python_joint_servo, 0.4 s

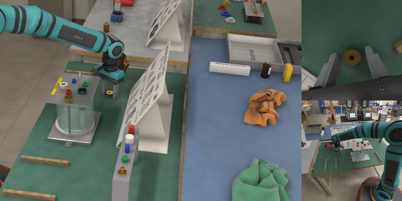R joints -22 8 110 0 61 -19, 648 243 774, 0 0 -100, -67 75 0, 47. Camera 334 -1427 1841, 24 80 -54, 97 -24 7
arm.servo_j([-0.392, 0.142, 1.925, 0.001, 1.071, -0.338])
arm.gripper.move(0.047)

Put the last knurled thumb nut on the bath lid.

arm.servo_j([-0.392, 0.144, 1.925, 0.000, 1.071, -0.337])
arm.gripper.move(0.020)
